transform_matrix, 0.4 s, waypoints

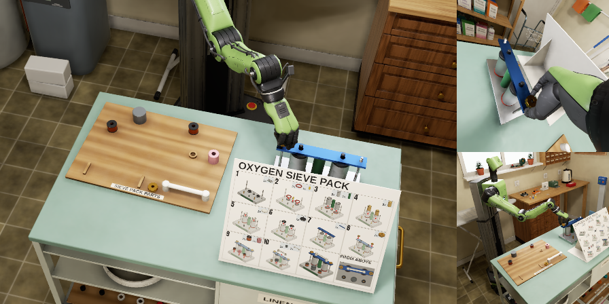R 711 -89 154, 0 0 -100, 99 17 0, 20, tips 15 23 125, 16 70 126, 7 45 70, -10 42 62. Base. Camera 1708 -687 1500, -58 25 -78, 35 94 4
matrix: -0.165 0.986 -0.002 0.711 0.986 0.165 0.001 -0.089 0.001 -0.002 -1.000 0.154; gripper: 0.020; thumb: 0.015 0.023 0.125; index: 0.016 0.070 0.126; middle: 0.007 0.045 0.070; ring: -0.010 0.042 0.062
base: 0.000 0.000 0.000

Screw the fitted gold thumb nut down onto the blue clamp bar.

matrix: -0.164 0.986 -0.003 0.712 0.986 0.164 0.000 -0.089 0.000 -0.003 -1.000 0.154; gripper: 0.003; thumb: 0.001 0.036 0.125; index: 0.031 0.058 0.125; middle: 0.007 0.045 0.069; ring: -0.010 0.042 0.063
